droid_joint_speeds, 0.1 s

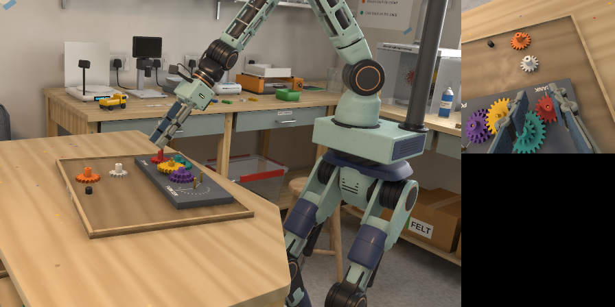R joints 42 31 19 113 -51 1 -144, 590 -245 99, 59 -16 -80, -26 -97 0, 37. Torso joints 327. Camera 1342 765 441, -68 -67 -28, -72 69 8

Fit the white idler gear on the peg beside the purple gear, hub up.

[-0.45, 0.34, -0.16, -0.67, 0.08, 0.44, 0.26, 0.77, 0.000]
